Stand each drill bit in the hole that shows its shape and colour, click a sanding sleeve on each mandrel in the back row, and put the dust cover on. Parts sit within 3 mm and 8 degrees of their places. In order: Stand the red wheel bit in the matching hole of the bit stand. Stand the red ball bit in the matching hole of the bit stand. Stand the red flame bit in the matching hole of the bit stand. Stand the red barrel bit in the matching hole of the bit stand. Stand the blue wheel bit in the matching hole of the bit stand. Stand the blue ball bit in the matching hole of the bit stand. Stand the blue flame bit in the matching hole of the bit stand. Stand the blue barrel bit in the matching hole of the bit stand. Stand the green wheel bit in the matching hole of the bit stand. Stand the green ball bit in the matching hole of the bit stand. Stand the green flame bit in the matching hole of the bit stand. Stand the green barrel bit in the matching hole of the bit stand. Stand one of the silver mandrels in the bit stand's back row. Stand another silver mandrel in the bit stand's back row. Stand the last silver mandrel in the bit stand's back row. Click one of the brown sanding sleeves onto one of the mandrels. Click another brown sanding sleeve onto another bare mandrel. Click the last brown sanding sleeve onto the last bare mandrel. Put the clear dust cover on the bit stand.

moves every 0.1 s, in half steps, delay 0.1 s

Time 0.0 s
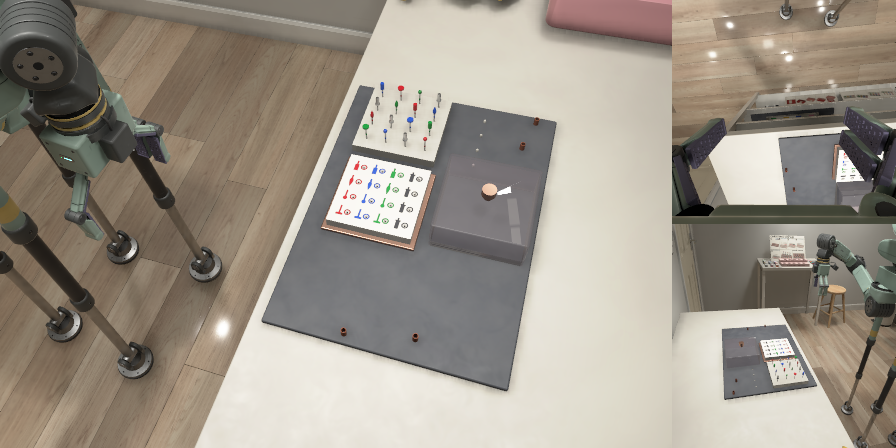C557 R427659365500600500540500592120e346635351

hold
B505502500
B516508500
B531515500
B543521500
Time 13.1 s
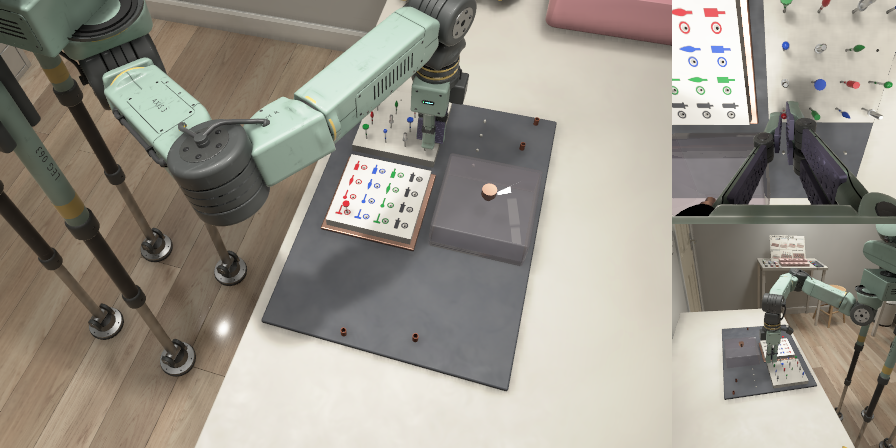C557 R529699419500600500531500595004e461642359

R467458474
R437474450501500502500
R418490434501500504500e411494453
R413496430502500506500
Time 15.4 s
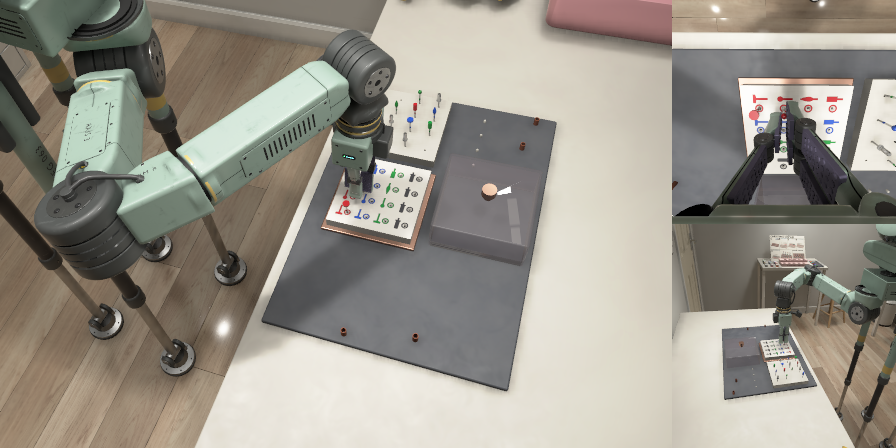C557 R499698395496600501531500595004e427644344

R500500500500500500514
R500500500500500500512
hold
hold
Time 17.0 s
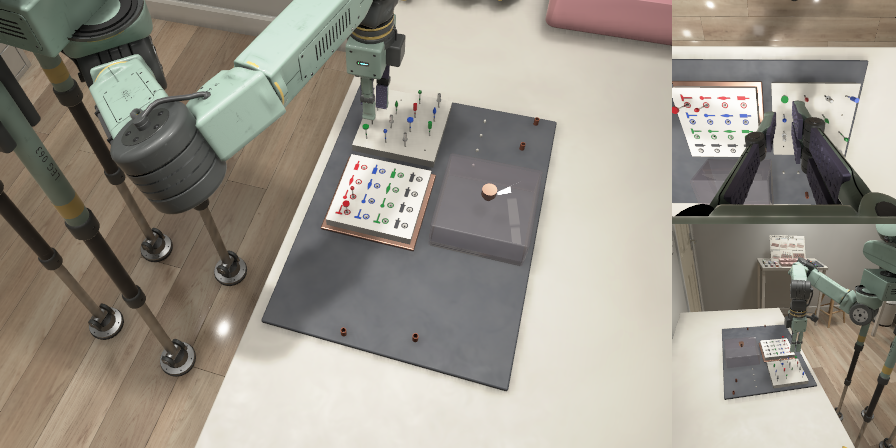C557 R506686427499600500531501595018e450631356

R507552529
R501554512
R501540502
R499526498
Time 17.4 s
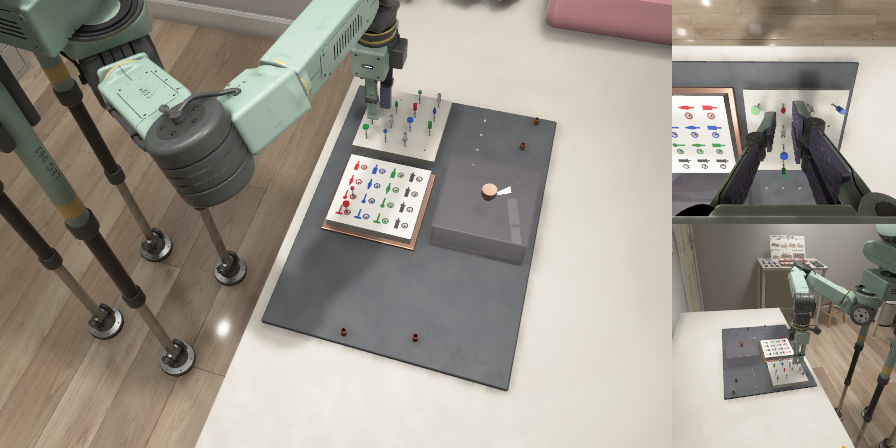C557 R507697435500600500531500595018e458633360

R499512498
hold
hold
hold
R500500500500500500482
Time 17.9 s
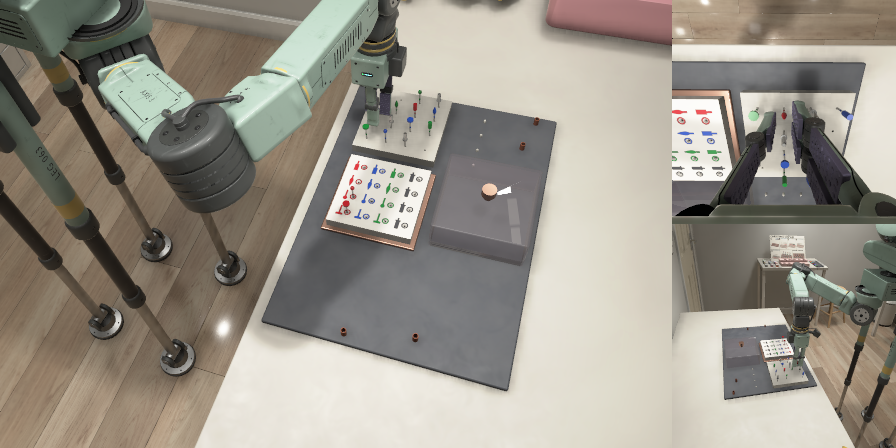C557 R507699435500600500531500595018e458635359

hold
hold
hold
hold
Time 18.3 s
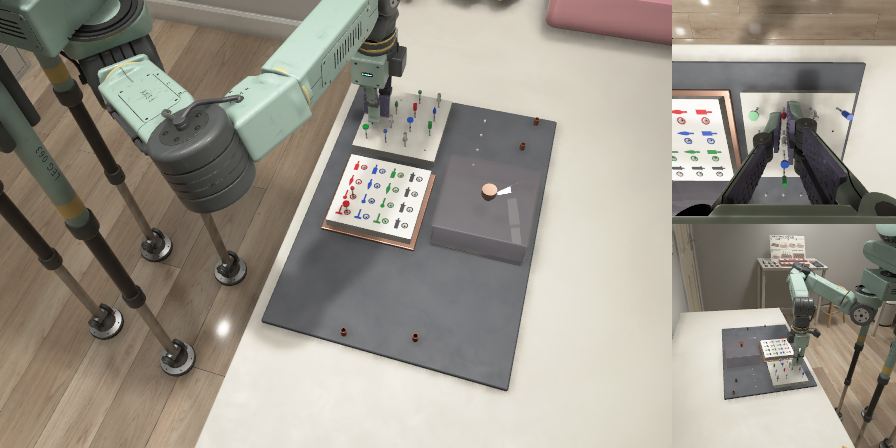C557 R507699435500600500531500595005e458635359

hold
hold
hold
R500490500
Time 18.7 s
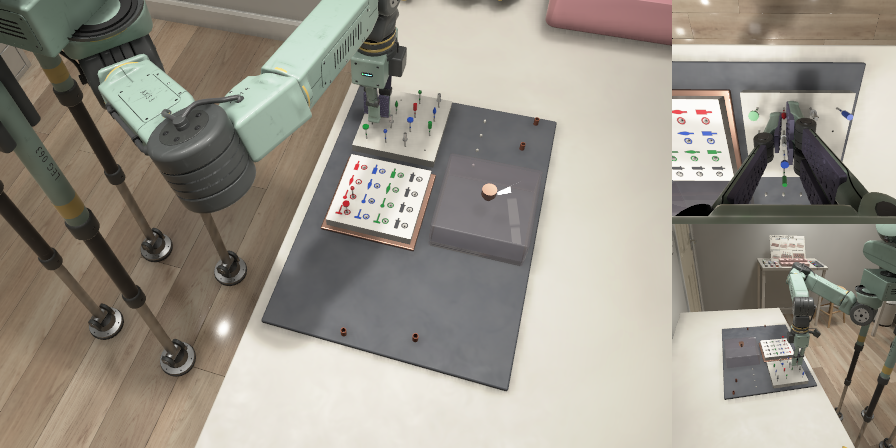C557 R507699435500600500531500595004e458635359

R500474500
R500452500
R501432498e495482504
R495436474e479490492
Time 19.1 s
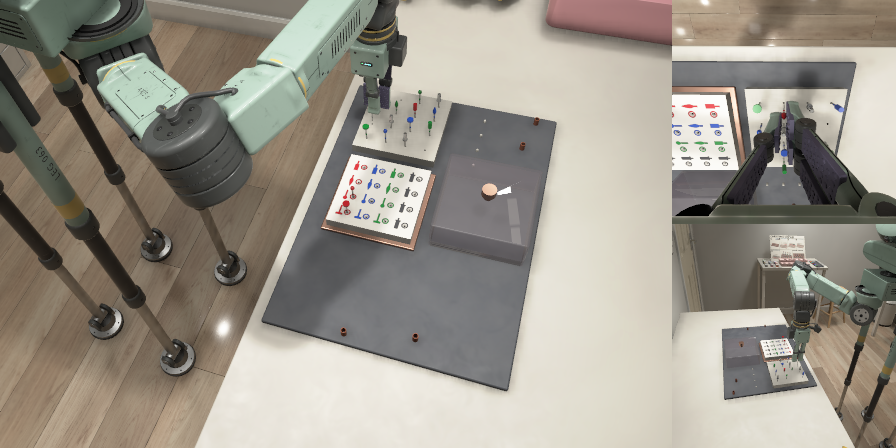C557 R507694435500600500531500595004e457633359

R488460437
R481482408
R478496398
R480508404498500501500
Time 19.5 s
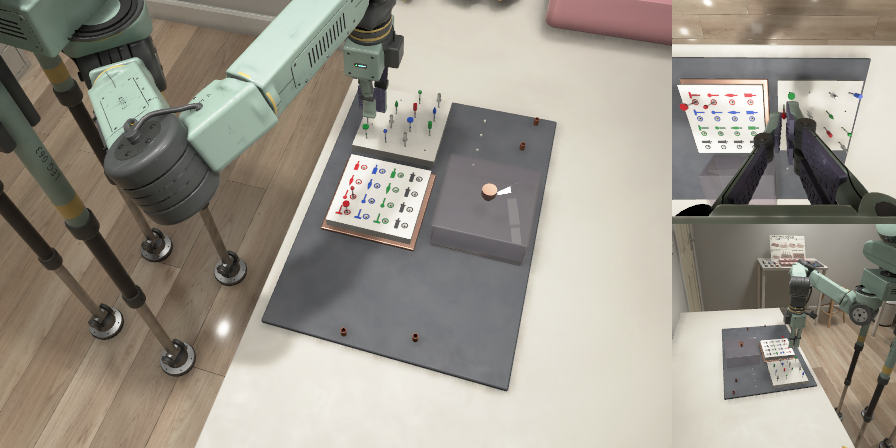C557 R505684421501600501531499595004e448633354

R482522411
R486532431
R490538451
R494534473
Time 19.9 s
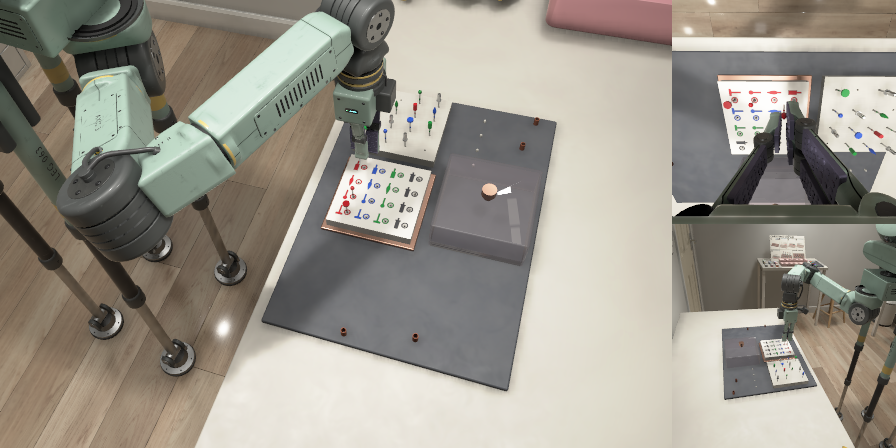C557 R501689405500600500531500595004e434640347

R499522488
R499512498
hold
hold
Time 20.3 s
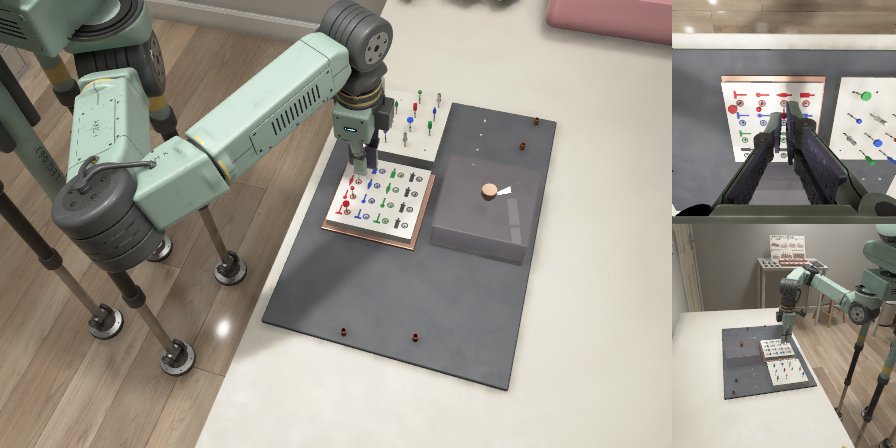C557 R501693402500600500531500595004e432643345

R500500500
hold
R500504500
R500512500
R500520500
R500524500
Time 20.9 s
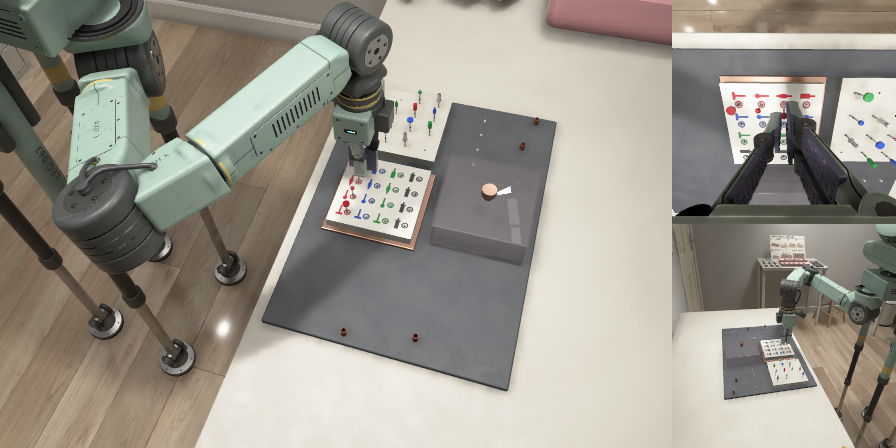C557 R501694402500600500531500595004e432643345

R500520500
R500510500
hold
hold
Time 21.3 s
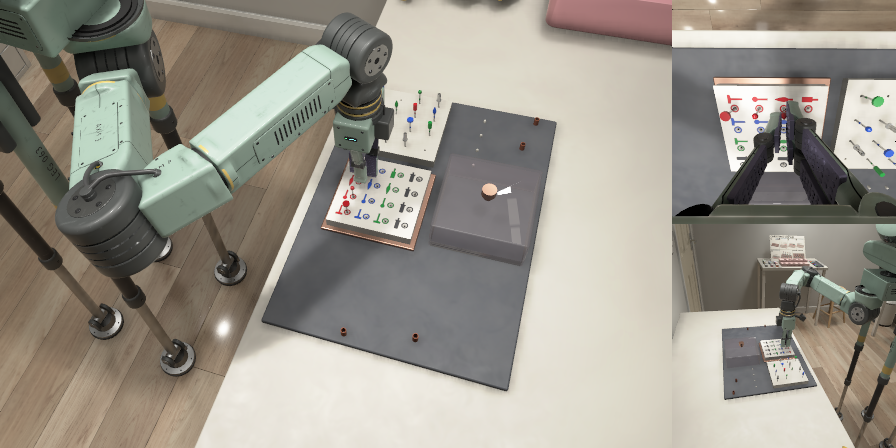C557 R501698402500600500531500595004e432645345

R500500500500500500514
R500500500500500500512
hold
hold
hold
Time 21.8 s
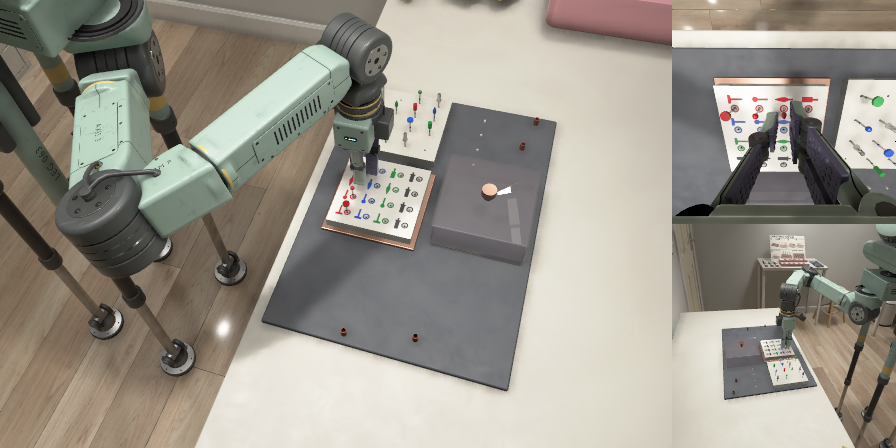C557 R501698402500600500531500595017e432645345

hold
R500488500
R500466500
R513452517
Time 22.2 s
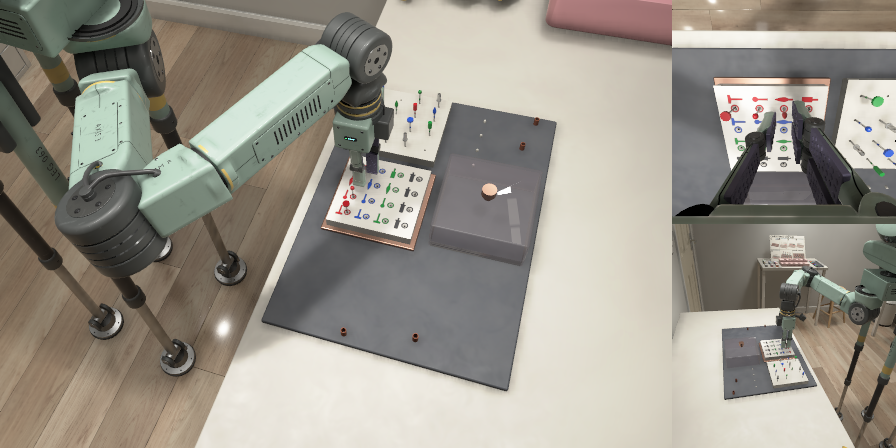C557 R501697402500600500531500595018e432645345

R535456548
R554472578
R564488592
R568496597
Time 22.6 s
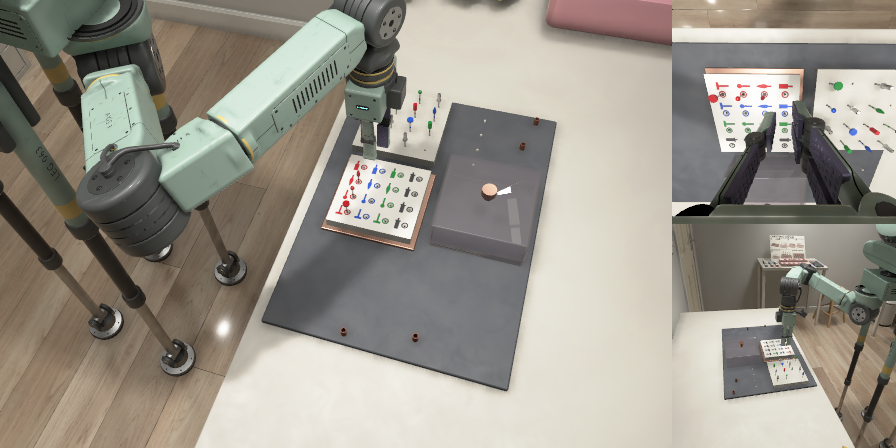C557 R505689409500600500531500595018e442639350

R568500597
R564508590e587488562
R557518579
R539532555
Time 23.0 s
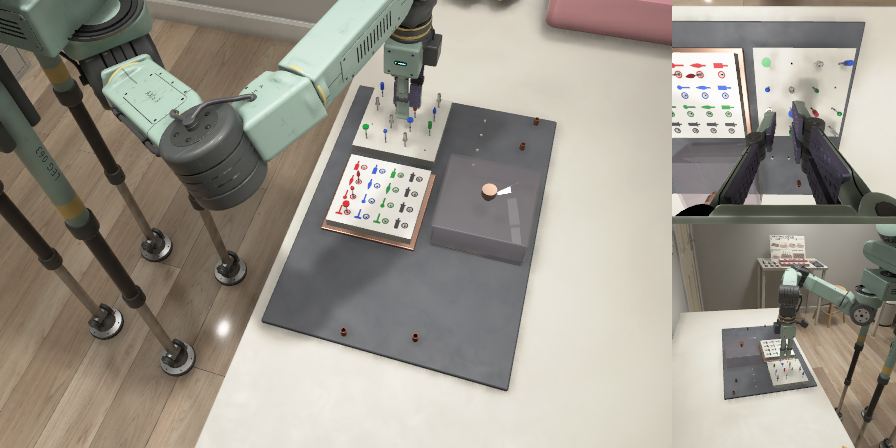C557 R519688428500600499531501595018e463636362

R520546527
R506546505
R499532498
R499516498
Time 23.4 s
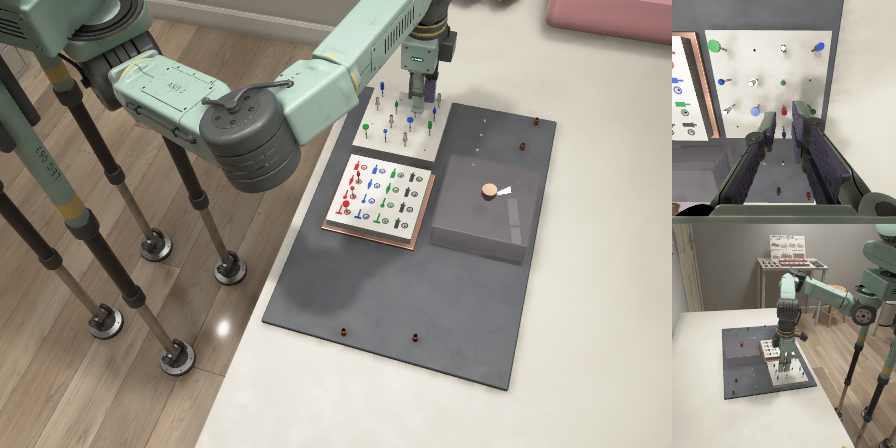C557 R526697438500600499531501595018e470639367

R500506500
hold
hold
R500500500500500500482
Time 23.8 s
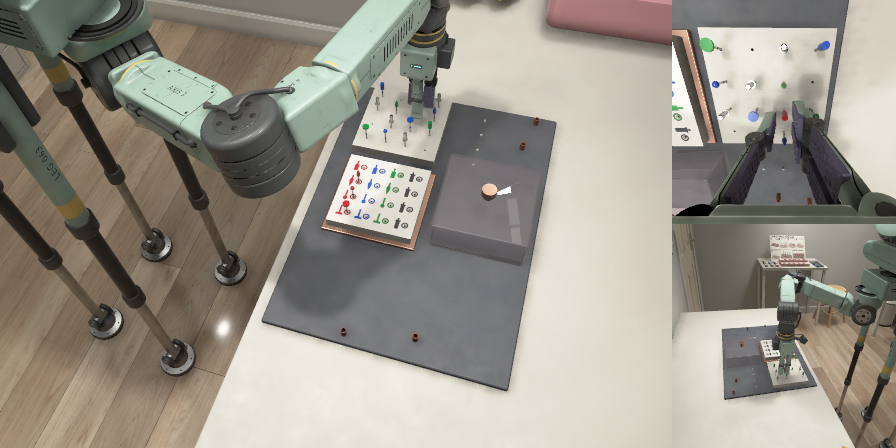C557 R526699438500600500531500595018e470640367

hold
hold
hold
hold
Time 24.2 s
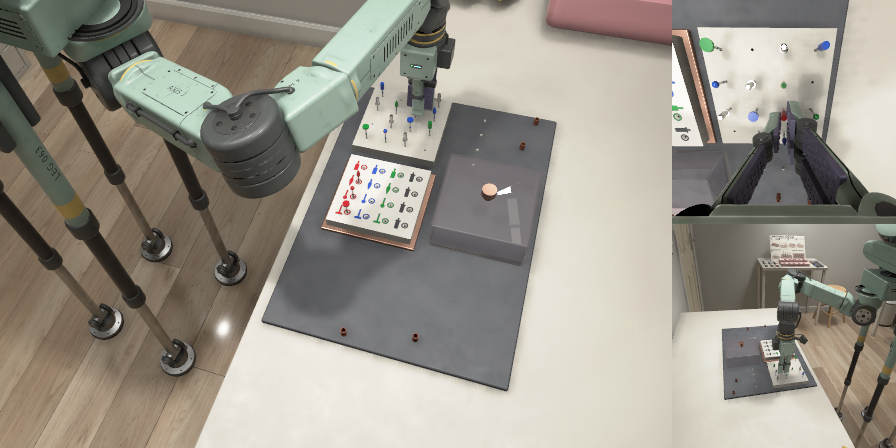C557 R526699438500600500531500595006e470640367

hold
hold
hold
R500490500
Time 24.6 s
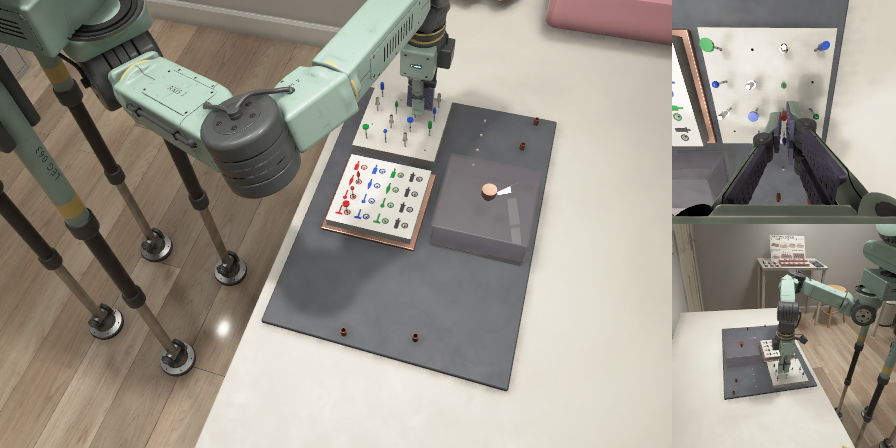C557 R526699438500600500531500595005e470640367

R500472500
R497448497
R494428493
R480432473501500502500
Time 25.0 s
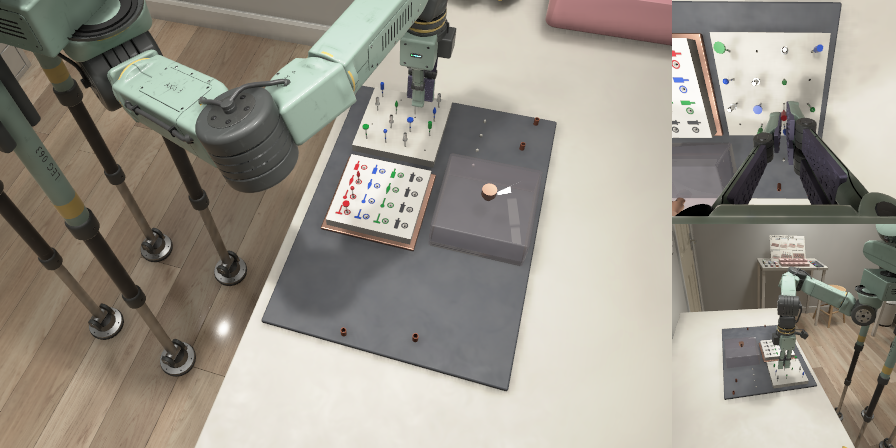C557 R526694438500600500531500595005e469637367

R457458444
R437484420501500504500
R428496411
R431506414501500504500
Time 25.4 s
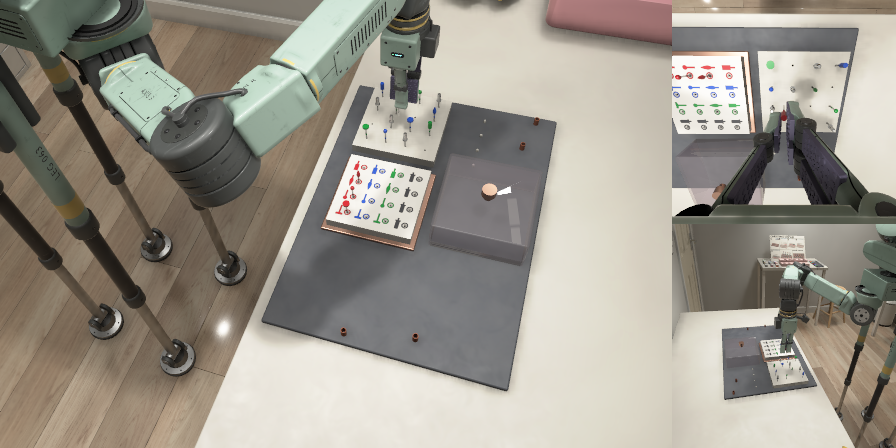C557 R518684428500600500531500595005e459634360

R438520424501500504500
R452532441
R470542463499500504500
R487540483
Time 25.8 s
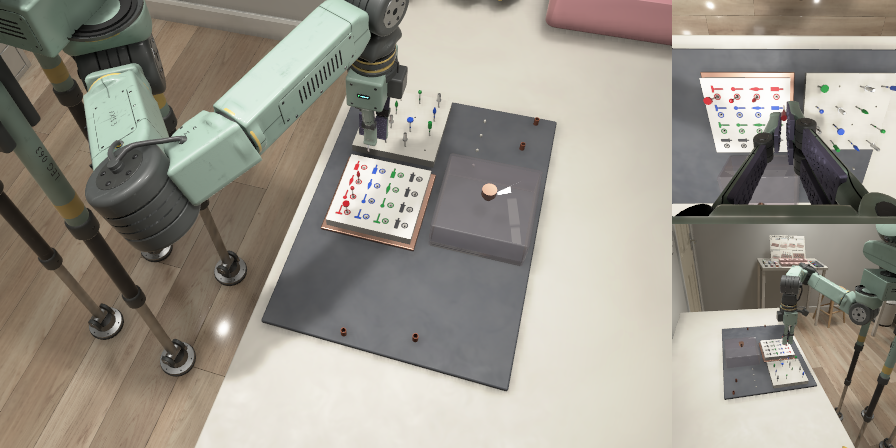C557 R505687412498600501531499595005e442639349

R496528495
R499514498
hold
hold
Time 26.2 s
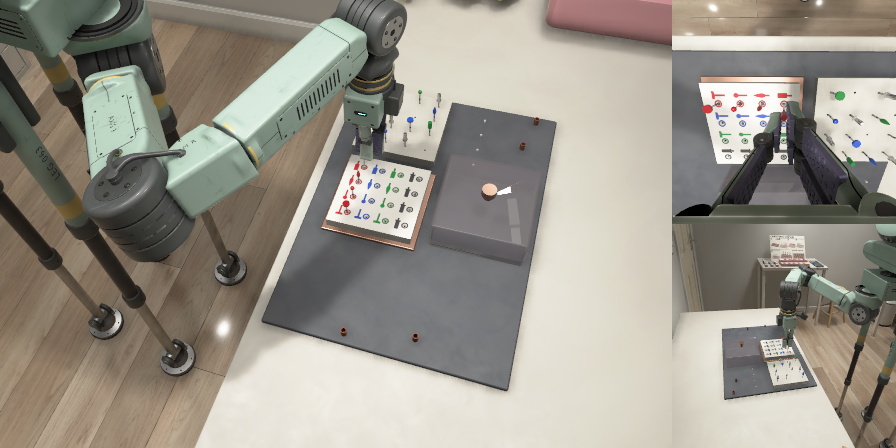C557 R504693410497600501531500595005e440642348

hold
R500508500
R500516500
R500522500e499506498
R500524500e497506497
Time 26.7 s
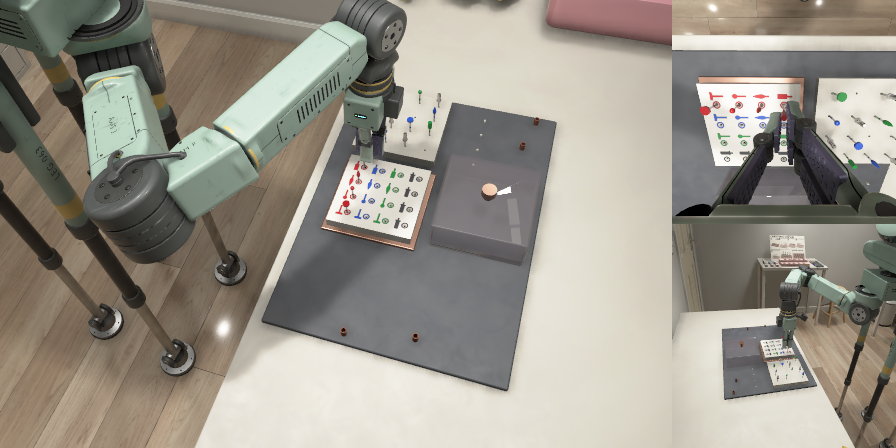C557 R504695410497600501531500595005e440643348

R500516500e498502499
hold
hold
hold
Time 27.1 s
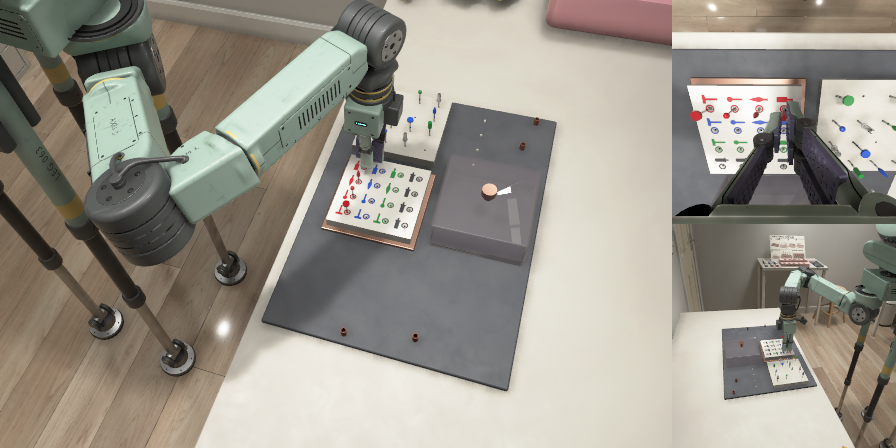C557 R504698410497600501531500595005e440644348

R500500500500500500514
R500500500500500500512
hold
hold
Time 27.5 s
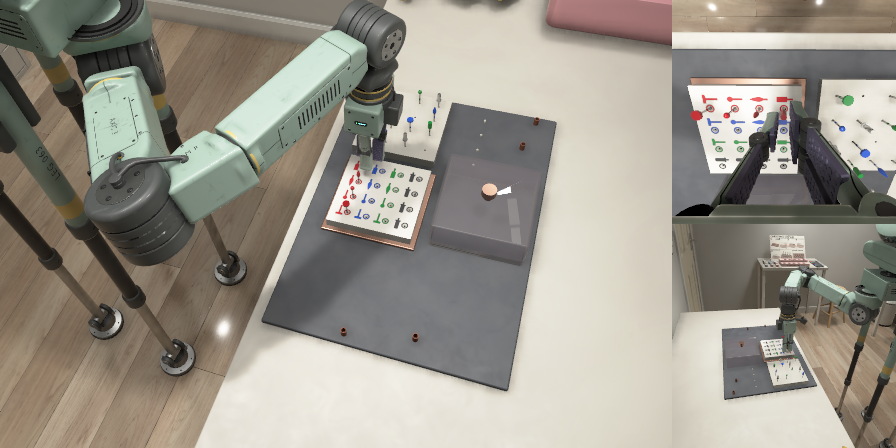C557 R504698410497600501531500595016e440644348

hold
hold
R500488500
R500466500
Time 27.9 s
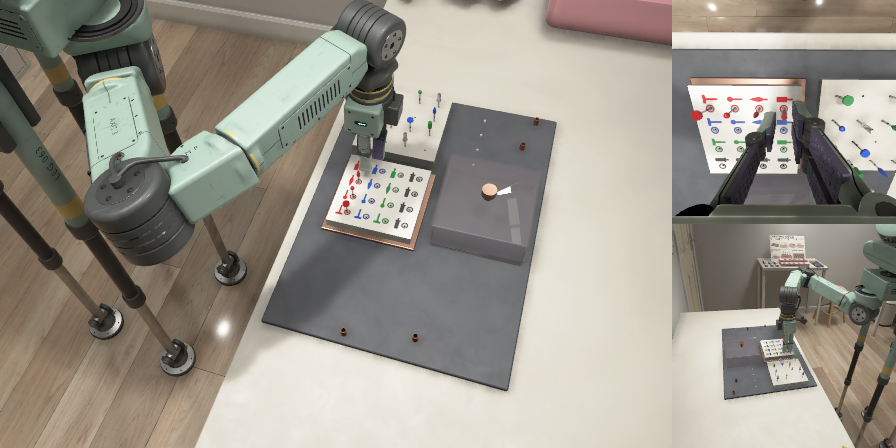C557 R504698410497600501531500595018e440644348

R512454513499500498504
R533458534
R556474557499500498500
R573488572499500498500
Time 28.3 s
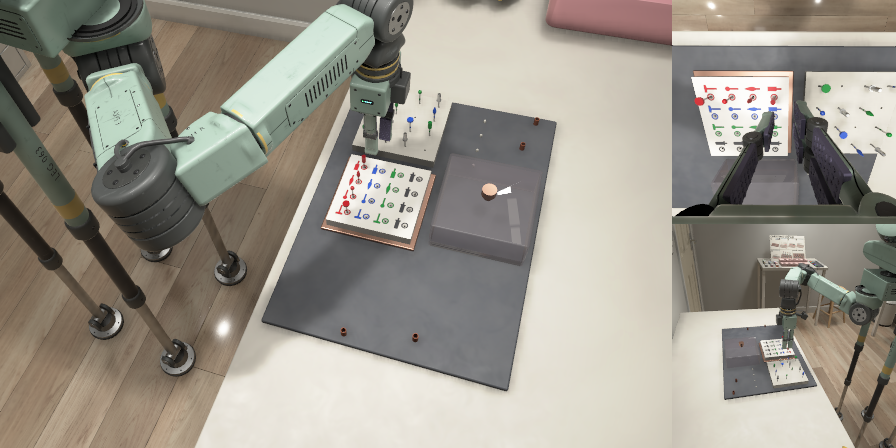C557 R508689414498600501531500595022e443640350

R574504574499500496500
R563518565
R545532545
R521546521
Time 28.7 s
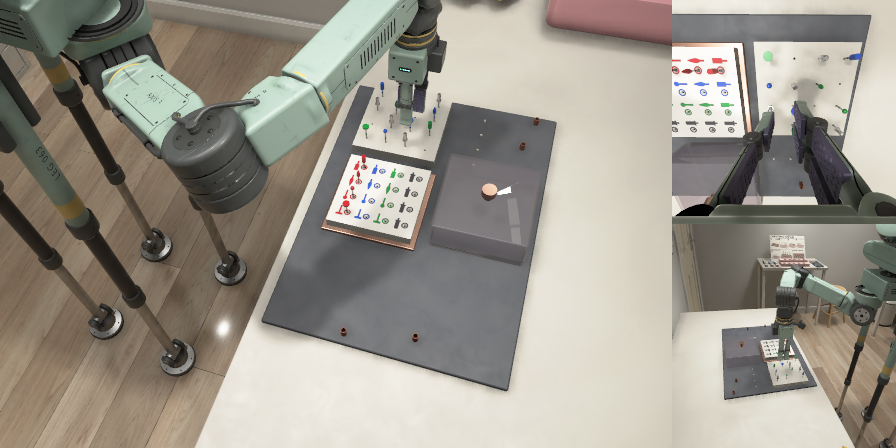C557 R522691428499600500531500595022e461638360

R505544503
R500530500
R500514500
R500506500499500498500
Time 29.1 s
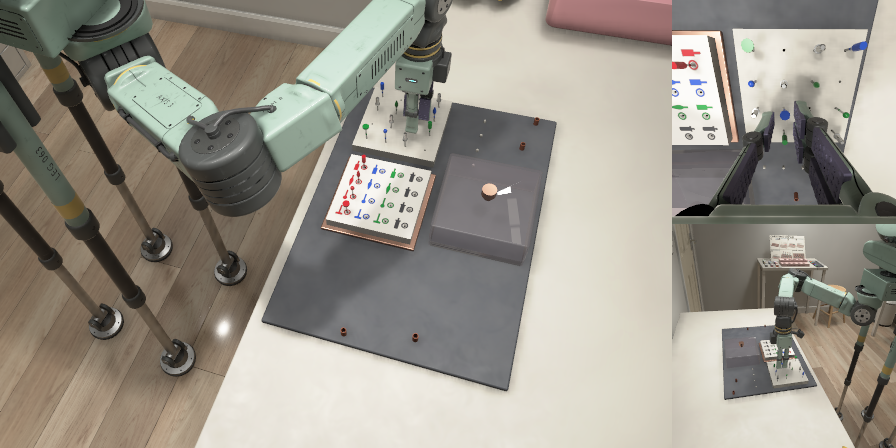C557 R523698430499600500531500595022e464641362

R499502498
hold
hold
R500500500500500500478
hold
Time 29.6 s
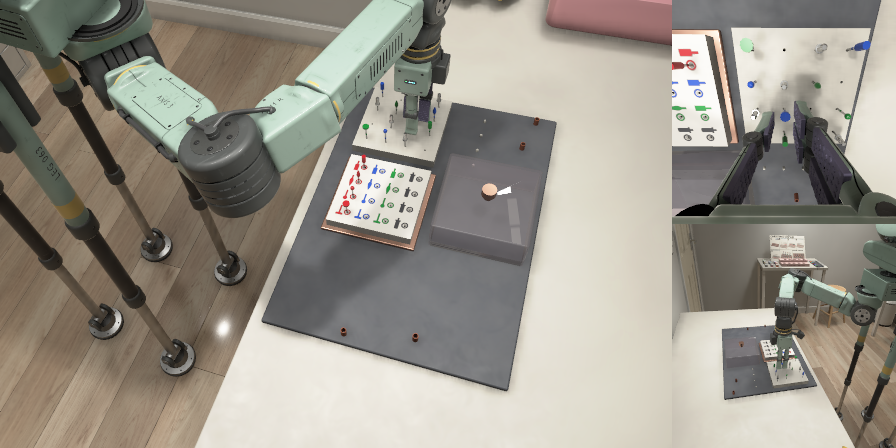C557 R523699430500600500531500595022e464641361

hold
hold
hold
hold
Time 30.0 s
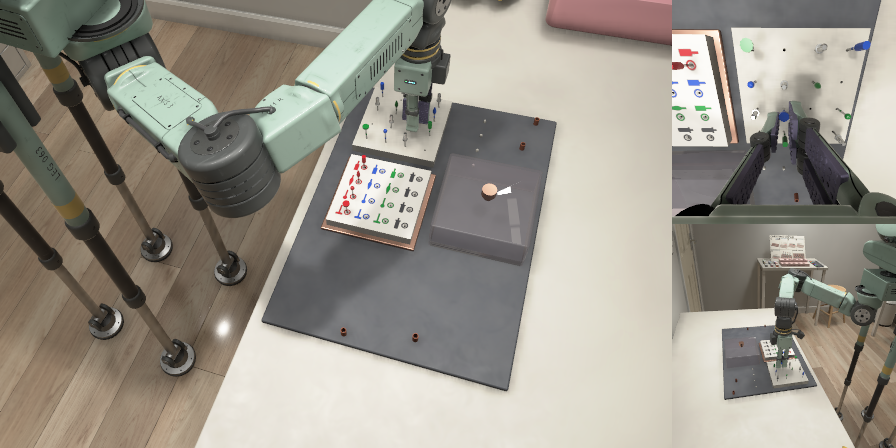C557 R523699430500600500531500595010e464641361

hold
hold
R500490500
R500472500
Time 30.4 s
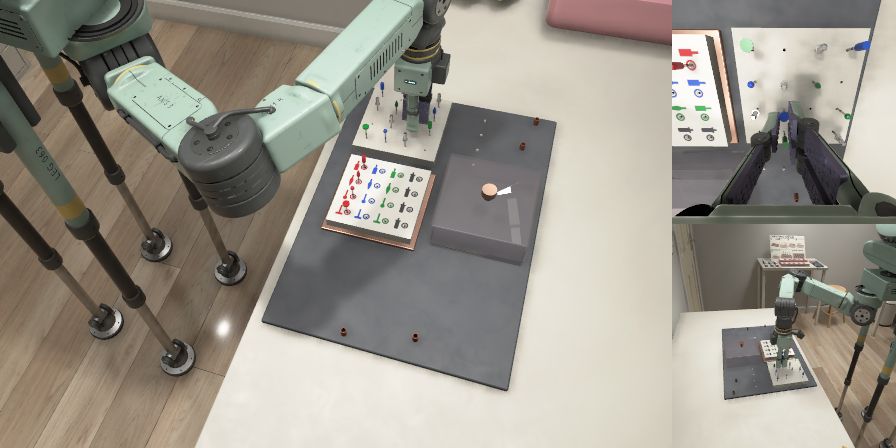C557 R523699430500600500531500595009e464641361

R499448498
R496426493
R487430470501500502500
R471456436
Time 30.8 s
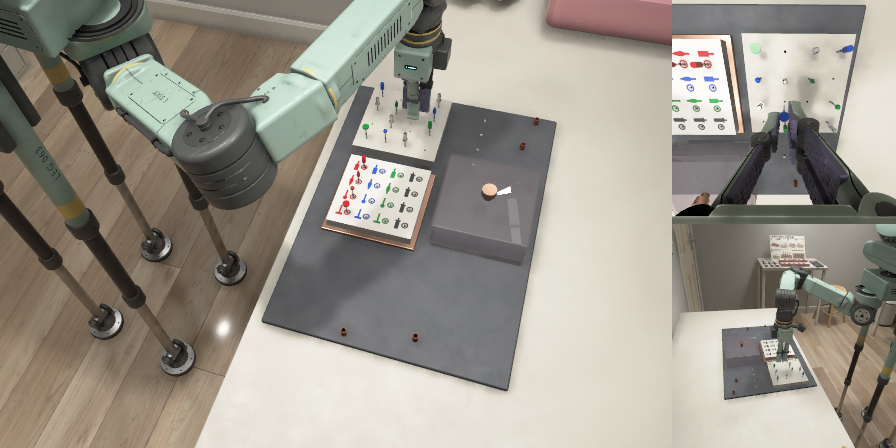C557 R523689429500600500531500595010e463637362

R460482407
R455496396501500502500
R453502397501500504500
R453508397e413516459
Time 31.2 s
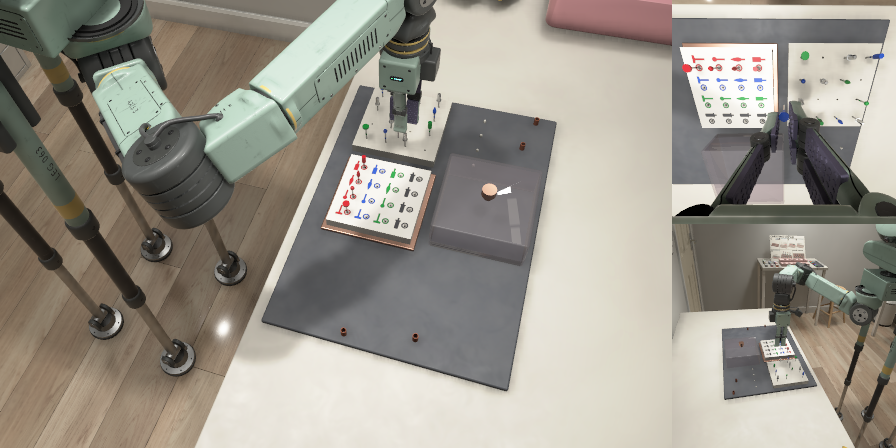C557 R516683413500600501531499595010e449637354

R457514404
R461524409501500502500
R469532428
R477538448
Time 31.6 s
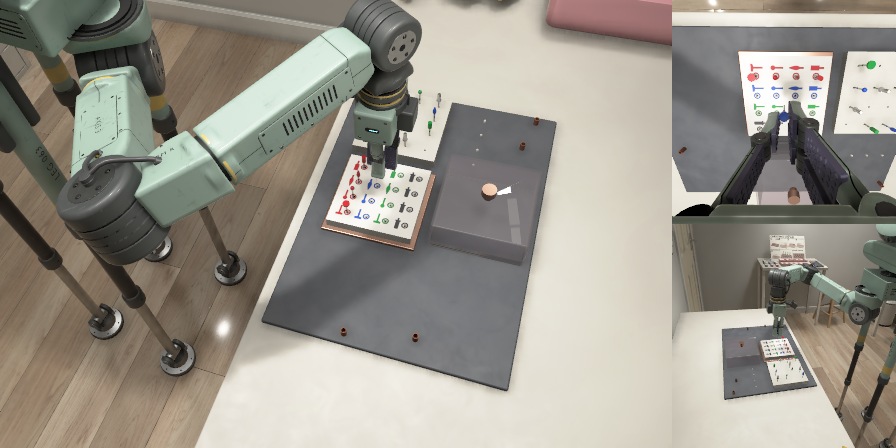C557 R507686393499600502531499595009e432642346

R488532472499500502500
R494524487
R498512494
R499506498
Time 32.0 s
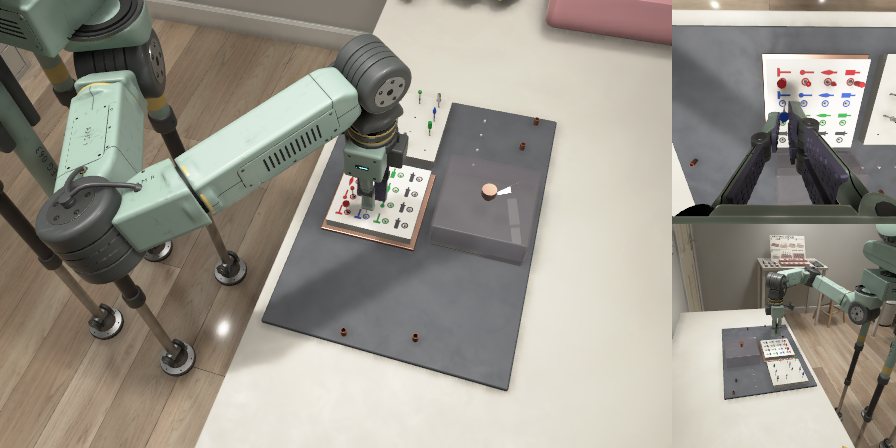C557 R504692385497600502531499595009e426646343

hold
hold
hold
R500508500
R500516500
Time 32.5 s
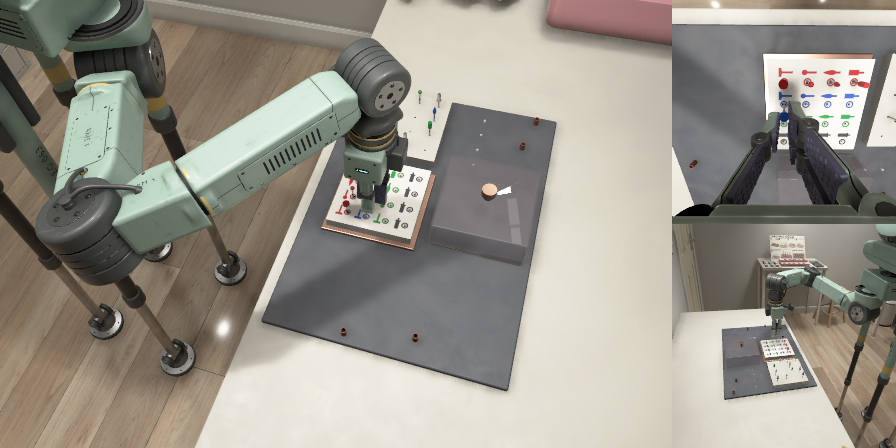C557 R504693385497600502531499595009e426647343

R500522500
R501522502
R501516502
hold
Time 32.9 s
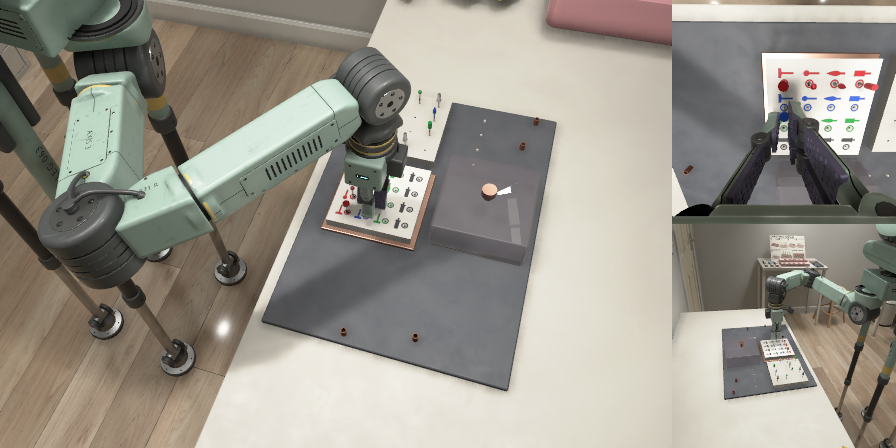C557 R504697385497600502531499595009e426648343

hold
R500500500
R500500500500500500514
R500500500500500500512
hold
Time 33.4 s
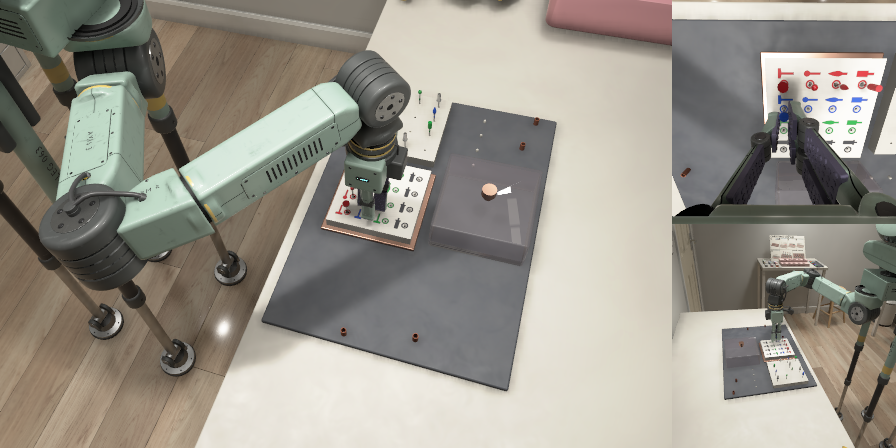C557 R504698385497600502531499595009e426649343

hold
R500496500500500500497
R501478502
R502458508
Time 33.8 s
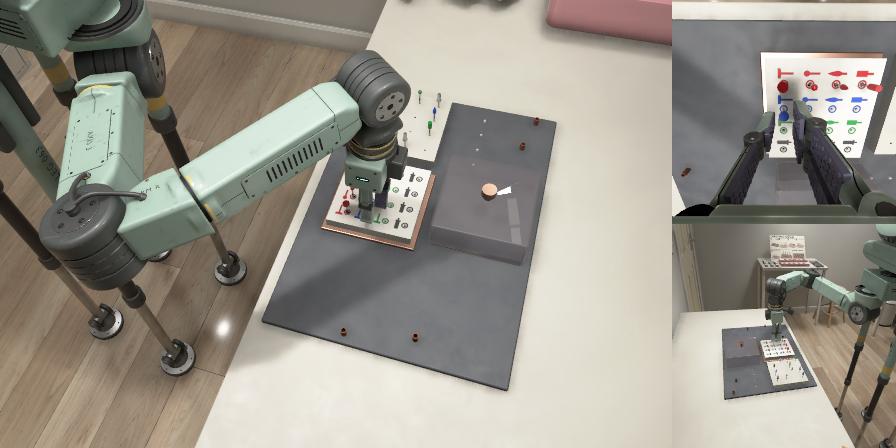C557 R504698385497600501531500595018e426649343

R508452535499500498500
R515460564
R521478592499500498500
R524492603499500498500
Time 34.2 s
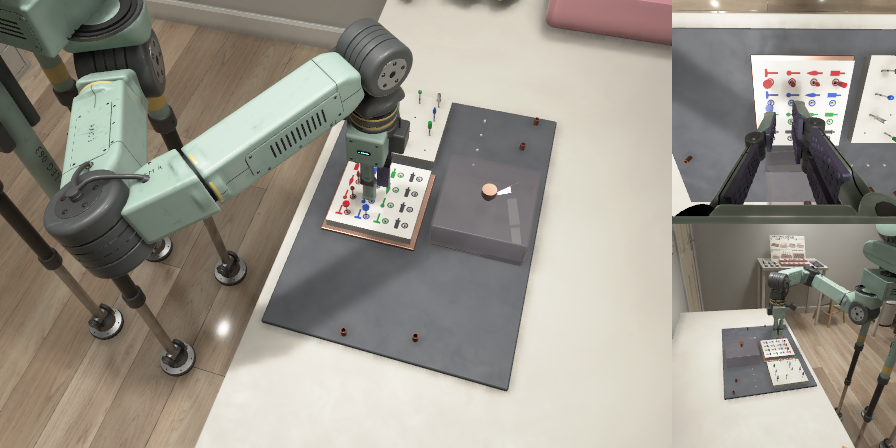C557 R505689392498600501531499595018e431644345

R526500609499500498500
R525504607499500498500
R522514596
R517526574499500498500
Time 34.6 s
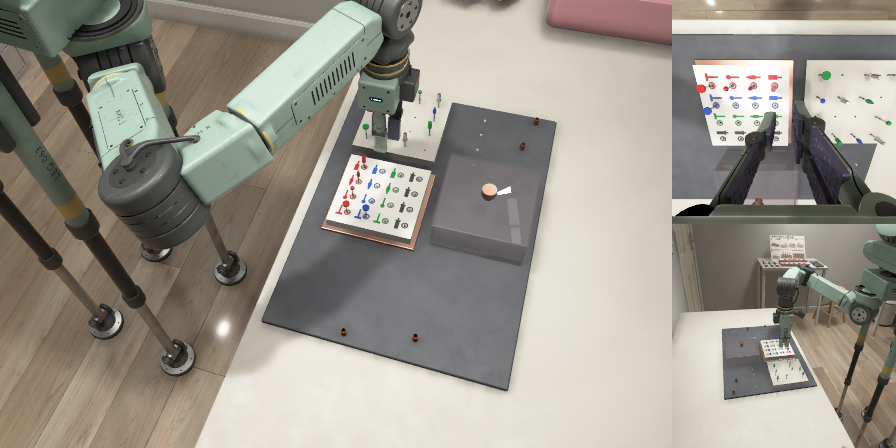C557 R510688414499600500531500595018e447639352

R510542543
R503548516
R500538500
R499520498
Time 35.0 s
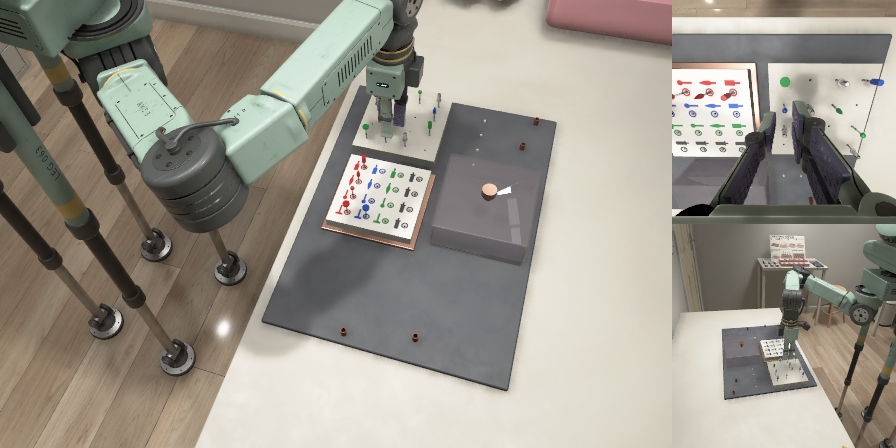C557 R513696424500600499531501595018e455641355

R500508500
hold
hold
hold
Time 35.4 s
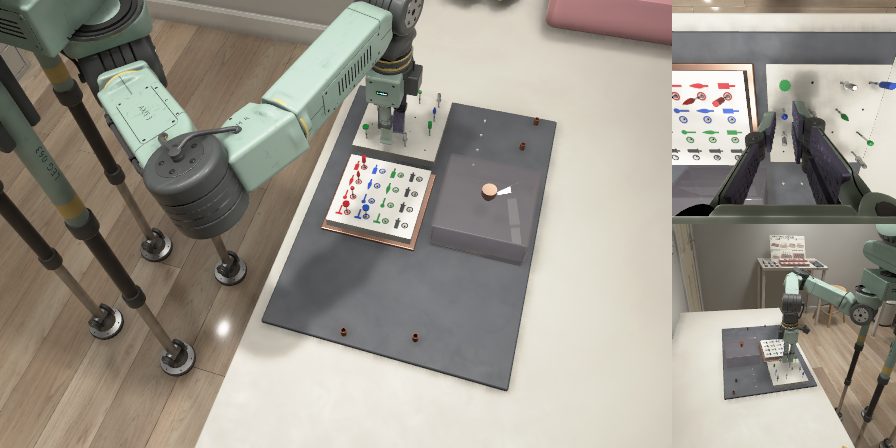C557 R513699424500600500531500595018e455642355

R499500498500500500482
hold
hold
hold
hold
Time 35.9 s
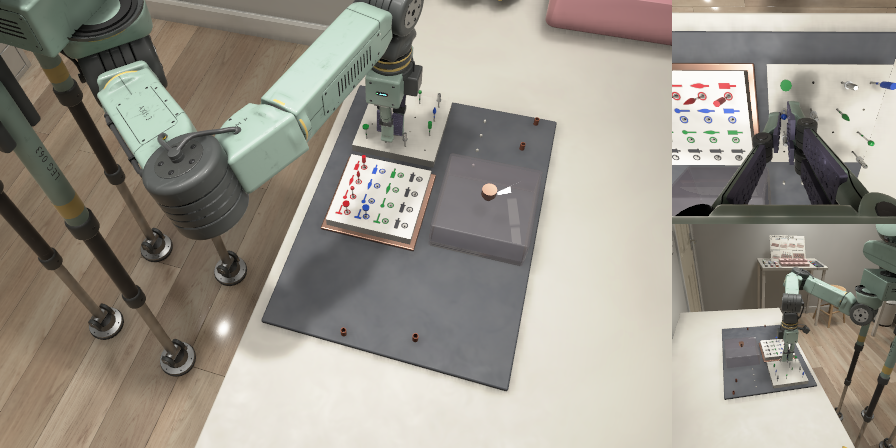C557 R512699424500600500531500595006e455642355

hold
hold
hold
R500488500
